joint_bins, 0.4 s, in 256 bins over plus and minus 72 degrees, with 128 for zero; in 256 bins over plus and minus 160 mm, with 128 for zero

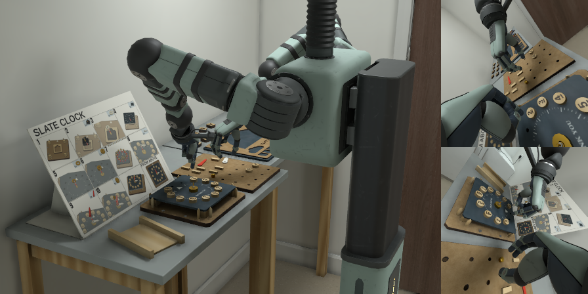R joints 129 62 24 130 18 11 -89, 402 -210 91, 4 -2 -100, 66 75 1, 30, tips 12 18 105, 20 61 105, 5 61 105, -9 34 55. L joints 109 9 50 103 16 4 -67, 440 -75 91, 1 0 -100, -34 94 0, 0, tips 18 -37 67, 14 -40 105, 5 -36 62, -8 -34 55. Torso joints 769. Base. Camera -424 1337 741, 45 -83 -34, -88 -48 0

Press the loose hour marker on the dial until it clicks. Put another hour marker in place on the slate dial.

164 178 115 127 169 124 113 96 128 128 128 128 128 128 128 128 128 128 128 128 125 126 130 125 130 129 127 0 128 128 128 128 128 128 128 128 128 128 128 128 129 128 128 128
